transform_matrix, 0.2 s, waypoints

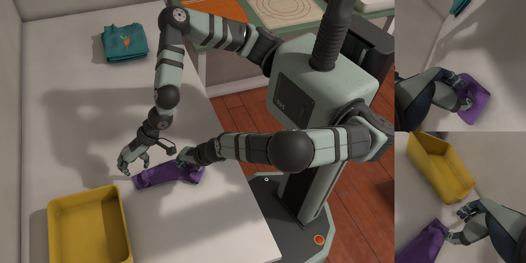R 568 -155 81, 0 0 -100, 99 -13 0, 44, tips 12 11 105, 17 67 105, 4 68 105, -11 68 103. L 404 -104 33, 1 -1 -100, -40 92 -1, 31, tips 12 -18 104, 18 -61 105, 3 -61 106, -11 -61 102. Base. Camera 739 476 1001, -34 -55 -76, -85 53 0
right matrix: 0.134 0.991 -0.002 0.568 0.991 -0.134 -0.001 -0.155 -0.001 -0.002 -1.000 0.081; gripper: 0.044; thumb: 0.012 0.011 0.105; index: 0.017 0.067 0.105; middle: 0.004 0.068 0.105; ring: -0.011 0.068 0.103
left matrix: -0.917 -0.400 0.005 0.404 -0.400 0.916 -0.011 -0.104 -0.001 -0.012 -1.000 0.033; gripper: 0.031; thumb: 0.012 -0.018 0.104; index: 0.018 -0.061 0.105; middle: 0.003 -0.061 0.106; ring: -0.011 -0.061 0.102
base: 0.000 0.000 0.000

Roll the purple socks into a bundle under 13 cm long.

right matrix: 0.144 0.990 -0.009 0.568 0.990 -0.144 0.003 -0.156 0.001 -0.009 -1.000 0.081; gripper: 0.045; thumb: 0.013 0.011 0.105; ring: -0.010 0.067 0.102
left matrix: -0.917 -0.395 0.052 0.410 -0.399 0.909 -0.121 -0.115 0.000 -0.131 -0.991 0.035; thumb: 0.012 -0.017 0.104; index: 0.018 -0.062 0.105; middle: 0.003 -0.061 0.105; ring: -0.011 -0.060 0.103
